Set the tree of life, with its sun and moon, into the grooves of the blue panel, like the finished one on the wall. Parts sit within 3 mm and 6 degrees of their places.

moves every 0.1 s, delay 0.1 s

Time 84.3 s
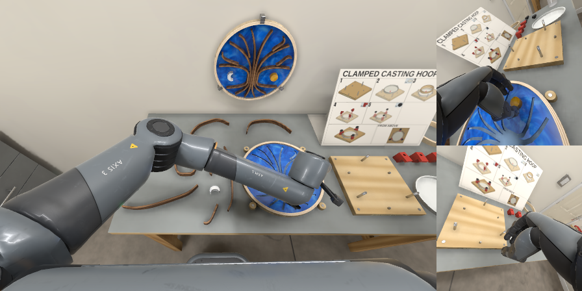C553 R652613289500600500550500587015t517531624i525563624m506563624r487541566e595594197 L584637320506600502423506437038t517480624i526426625m506426625r487460567e472571311

R495500505500499500500t500495500i500504500m500504500 L499493500
R488501511500498500500 L495486501
R478503521500497500500 L482480503500498501500e483487510
R470504529500495500500 L467479505500496501500e470486513
R462504535500494500500m500501500 L454484507499495500500e458491512
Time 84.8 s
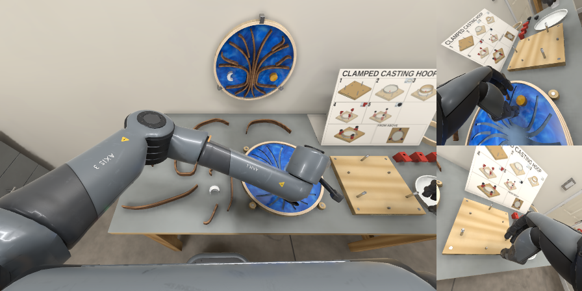C553 R643615298499600500545500589024t517526624i525567624m506567624r487541566e596595200 L576629321505600503425506434038t517480624i526426625m506426625r487460567e464567315

R457504538501493500500 L445490508499494500500e450496508
R454505538501493500500 L441495508499494501500e447496504
R454506537501493500500 L441497508499494501500e447494500
R453506535501492500500 L441497508499493501500e447492496
R452506533500492500500 L441497508499493502500
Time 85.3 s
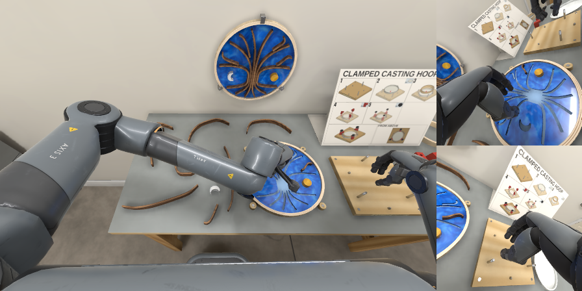C553 R622617316499600501534499594024t517526624i525567624m506567624r487541566e600599208 L548625325505600502432505427038t517480624i526426625m506426625r487460567e442565317

R450506530500493500500 L440497508499494502500
R449505528501493500500 L441497508499494501500e447489482
R447505525501492500500 L441497508499493501500e448486478
R446506521501492500500 L441497508499493501500e452484474
R444507517501492501500 L441497508499494501500e455481470
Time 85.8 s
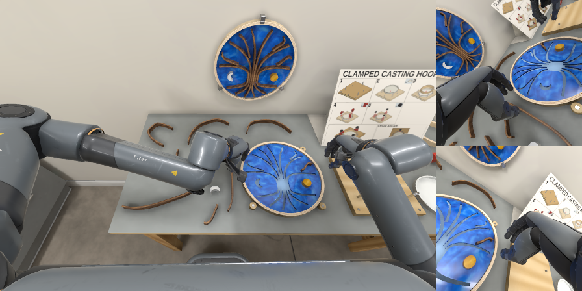C553 R593621332500600501520499598024t517526624i525567624m506567624r487541566e603603223 L516623330504600501442503419038t517480624i526426625m506426625r487460567e412559309

R444506513501492501500 L442497508499494501500e458481466
R443506507501493501500 L442497508500493501500e461481462
R442506501500493500500 L442496508500494501500e466478461
R442505495500493500500 L442496508499494501500e470475458
R443505490500493501500 L442496508499493501500e477475458
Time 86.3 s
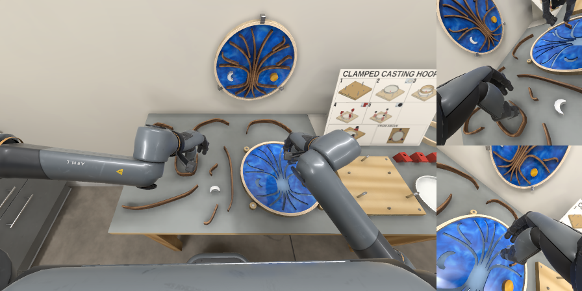C553 R561624337500600502506498600024t517526624i525567624m506567624r487541566e600608236 L484621335503600501452502412038t517480624i526426625m506426625r487460567e389548289

R443506484501493501500 L443496508500493501500
R444506480501494500500 L442497508500494501500
R445505479500494500500 L442497508499494501500
R445505480500494501500 L442496508499493501500
R444506480500493501500 L442496509500493501500
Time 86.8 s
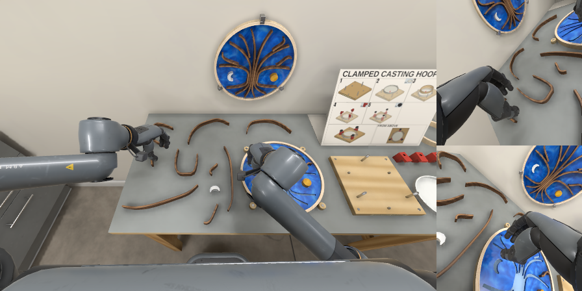C553 R530627328499600503494497600024t517526624i525567624m506567624r487541566e591614242 L452620340502600500463500407038t517480624i526426625m506426625r487460567e379535266

R446506480500493500500 L444497509500494501500
R453508483500495500500 L450497507500495501500
R462511486500496500500e483505508 L458497506500495501500
R476513491499497501500 L470498504499496501500
R488513496 L482498503
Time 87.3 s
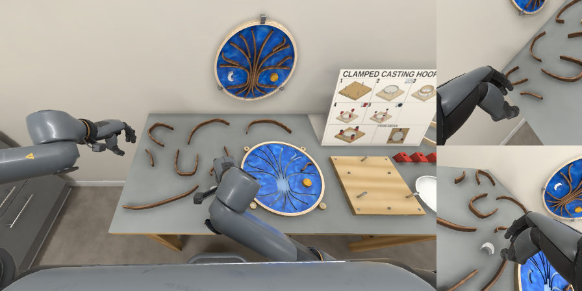C553 R504632318499600503484496599024t517526624i525567624m506567624r487541566e579619247 L424618344501600499474499403038t517480624i526426625m506426625r487460567e378527251

R496508498 L492499502500499501500
R500503499
hold
hold
hold
hold
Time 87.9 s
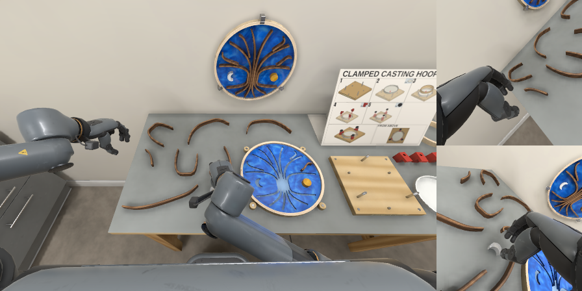C553 R503634318498600503484497599024t517526624i525567624m506567624r487541566e578619246 L421618344500600499475499403038t517480624i526426625m506426625r487460567e378527250

hold
R501500501
hold
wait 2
R498503500501499500500
R495507500
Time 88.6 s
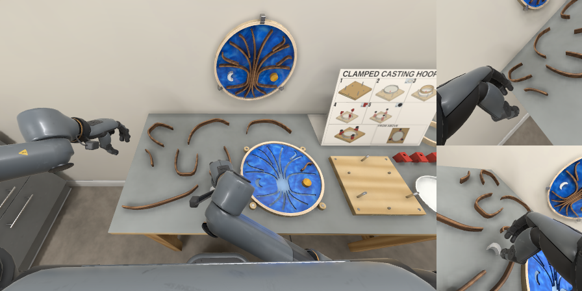C553 R503635318498600503484497599024t517526624i525567624m506567624r487541566e579619246 L421618344500600499475499403038t517480624i526426625m506426625r487460567e378527250

R494512499500499500500
R493516500500499500500
R495517500
R498514500500499500500
R501510500
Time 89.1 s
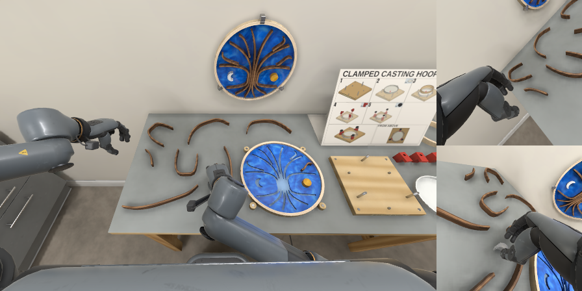C553 R500642318499600503482496598024t517526624i525567624m506567624r487541566e579619245 L421618344500600499475499403038t517480624i526426625m506426625r487460567e378527250

R501506500
hold
hold
hold
hold
Rt500504500i500498500m500497500
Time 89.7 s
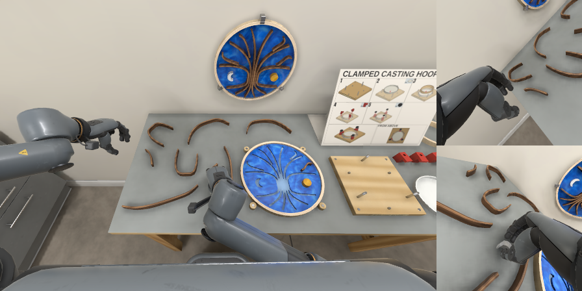C553 R500644318499600503482496598024t517526624i525567624m506567624r487541566e579619245 L421618344500600499475499403038t517480624i526426625m506426625r487460567e378527250

Rt500506500i500496500m500495500
R500501500t500506500i500496500
Rt500505500i500496500m500495500
Rt500505500i500496500m500495500
Rt500505500i500496500m500495500
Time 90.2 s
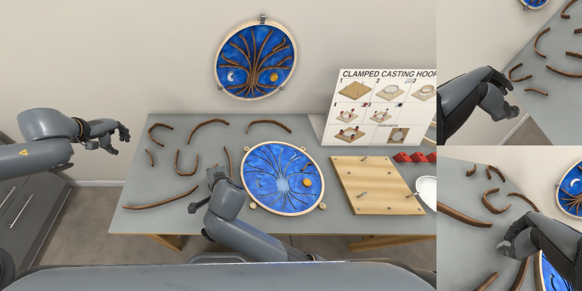C553 R500645318498600503482496598010t517534624i525561625m506560625r487541566e579619245 L421618344500600499475499403038t517480624i526426625m506426625r487460567e378527250

Rt500505500i500495500m500495500
Rt500502499i500499500m500499500
Rt501512495i500495498m500495497r500500499
Rt503523490i499490495m500490494r500500497
Rt504529487i499486494m500487493
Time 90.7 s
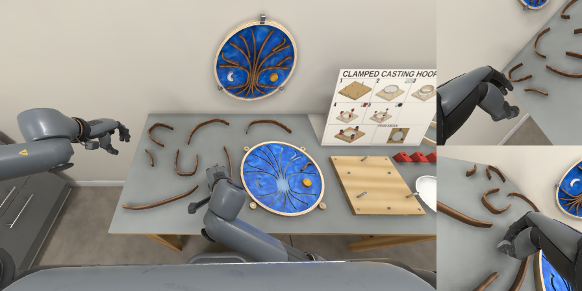C553 R500645318499600503482496598005t517537623i525559624m506558624r487541565e579619245 L421618344500600499475499403038t517480624i526426625m506426625r487460567e378527250

Rr500500497
Rt503527488r500500497
hold
Rr500500497
R500499500
R500495499r500501497
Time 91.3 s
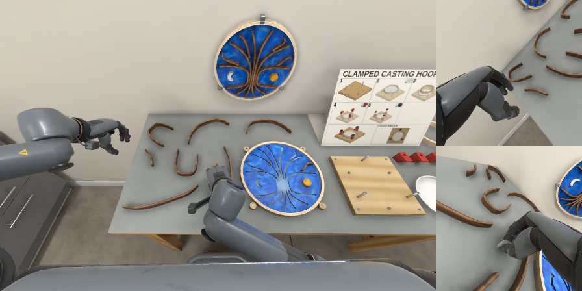C553 R500645318499600503482496598004t517538623i525559624m506558624r487541560e579619245 L421618344500600499475499403038t517480624i526426625m506426625r487460567e378527250

R500490499
R500486500
R501482500500499500500r500501498
R505479501500494500500e507498509
R511478502500488500500
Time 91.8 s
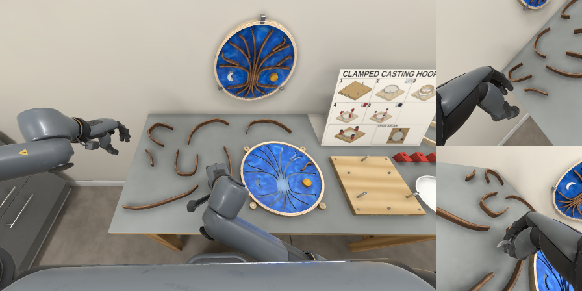C553 R500639318498600503481496598004t517538623i525559624m506558624r487542557e578619246 L421618344500600499475499403038t517480624i526426625m506426625r487460567e378527250

R520485503499479500500
R527493503499472500500 L501499500
R530497503500468500500
R530499503500467500500
R530499504499467500500
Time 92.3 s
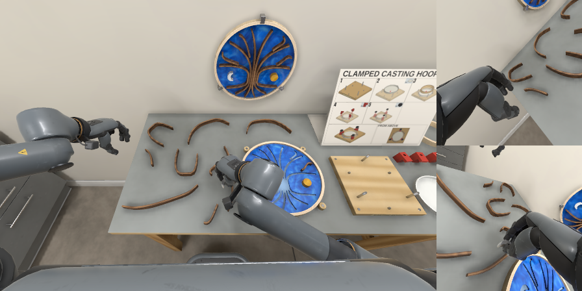C553 R511632319498600502442497581004t517538623i525559624m506558624r486542556e597610249 L421617344500600499475499403038t517480624i526426625m506426625r487460567e378527250

R529500504499468501500
R530500504499468501500
R530500504499468501500
R530501504500468501500
R529503504500469501500e510476514
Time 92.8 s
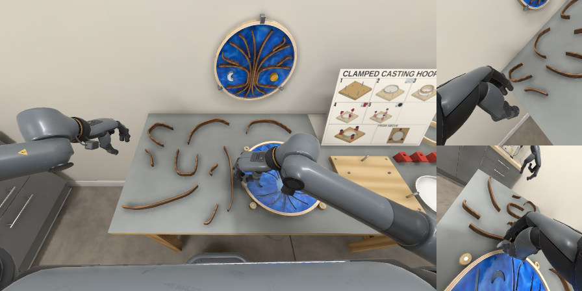C553 R527632321496600500405496532004t517538623i525559624m506558624r486542556e620587256 L421618344500600499475499403038t517480624i526426625m506426625r487460567e378527250

R524509504499474501500
R518516503499480501500
R511518501500488500500
R505515500500495500500
R502509500
